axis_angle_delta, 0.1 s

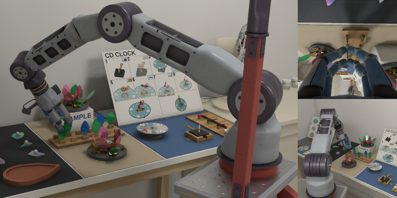R 923 50 905, -19 -47 -86, 94 -33 -3, 0, tips 18 -8 146, 18 8 147, -18 6 147, -18 -9 146. Base. Camera -248 1167 1516, 56 -77 -30, -80 -60 4

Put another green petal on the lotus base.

position: 0.0 0.0 0.2; thumb: 0.0 0.3 0.0; index: 0.0 -0.3 0.0; middle: 0.0 -0.1 0.0; ring: 0.0 0.3 0.0
